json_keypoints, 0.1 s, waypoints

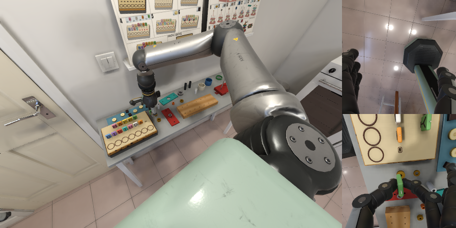R 542 -236 124, 5 -1 -100, 99 -12 5, 1, tips 0 -9 144, 23 83 143, 0 9 146, -23 86 142. L 368 365 261, 0 0 -100, 0 -100 0, 126, tips 0 76 145, 23 -74 147, 0 -74 147, -23 -74 147. Base. Head -37 51. Camera 115 -46 661, 50 -38 -77, -61 -80 0
{"right": {"points": [535.6, -233.8, 243.9, 531.7, -234.3, 123.5, 552.4, -236.8, 124.6], "thumb": [0.0, -9.2, 144.3], "index": [23.0, 83.1, 143.3], "middle": [0.0, 9.4, 146.4], "ring": [-23.0, 86.0, 142.0]}, "left": {"points": [368.3, 365.1, 380.5, 368.1, 292.0, 260.5, 368.1, 438.1, 260.5], "thumb": [0.0, 75.7, 144.9], "index": [23.0, -74.1, 146.5], "middle": [0.0, -74.1, 146.5], "ring": [-23.0, -74.1, 146.5]}, "base": [0.0, 0.0, 0.000], "head": [-0.651, 0.883]}

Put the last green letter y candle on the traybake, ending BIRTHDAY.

{"right": {"points": [550.7, -190.8, 219.8, 547.6, -190.9, 99.5, 567.4, -193.3, 100.6], "thumb": [0.0, 15.5, 129.2], "index": [23.0, 83.4, 142.8], "middle": [0.0, -29.6, 118.5], "ring": [-23.0, 89.1, 139.9]}, "left": {"points": [369.4, 366.7, 380.5, 369.3, 293.6, 260.6, 369.3, 439.7, 260.5]}, "base": [-0.4, -0.5, 0.000], "head": [-0.644, 0.883]}
